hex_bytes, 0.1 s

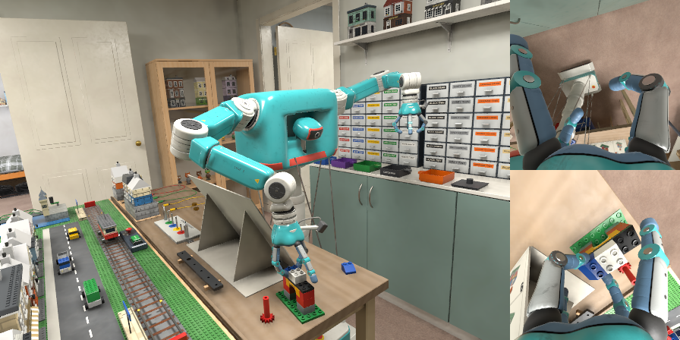R 61 424 720, 7 99 -10, -83 1 -56, 25, tips 0 -19 121, 79 0 120, 0 20 121, -76 0 122. L 648 185 1343, 1 100 -1, 92 -2 -40, 54, tips 0 33 114, 96 0 108, 0 -34 114, -96 0 109. Base. Camera 1269, -2 22 98, 100 8 0

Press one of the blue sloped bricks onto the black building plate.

7FF7FE811800800800E9E80080080080080080080080080080080080080080080080080080092A800800800800800800800800800800800800800800800
